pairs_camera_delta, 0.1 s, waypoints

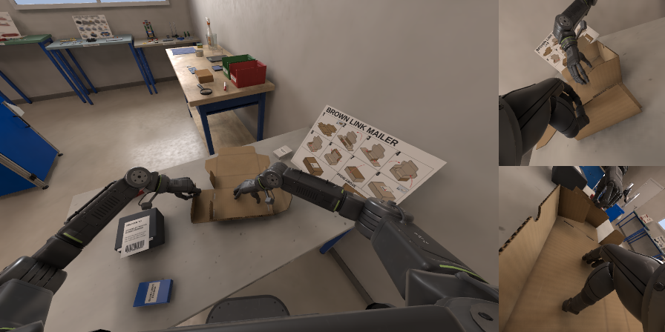R -7 138 686, -1 67 74, -97 -19 16, 81, tips 13 -5 103, 18 90 104, 3 91 105, -10 89 102, -23 88 86. L -216 123 644, 23 61 76, -93 36 -1, 0, tips 15 -37 83, 16 -51 86, 5 -37 56, -8 -35 50, -18 -34 45. Base. Camera 611, 0 -68 -73

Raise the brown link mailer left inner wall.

R: position x=+0 y=+7 z=+7 rotation rx=-0.6 ry=+0.2 rz=-0.8 thumb thumb_x=+2 thumb_y=-2 thumb_z=-1 index index_x=+0 index_y=+0 index_z=+0 middle middle_x=+0 middle_y=+2 middle_z=+1 ring ring_x=+0 ring_y=+0 ring_z=+0 little little_x=+0 little_y=+0 little_z=+0 | L: position x=-10 y=+14 z=+11 rotation rx=-0.4 ry=-0.5 rz=+0.1 thumb thumb_x=+0 thumb_y=+2 thumb_z=+5 index index_x=+0 index_y=+6 index_z=+3 middle middle_x=+0 middle_y=+0 middle_z=+1 ring ring_x=+0 ring_y=+0 ring_z=+1 little little_x=+0 little_y=+0 little_z=+1 | base forward=+0 left=+0 turn_left=+0.0
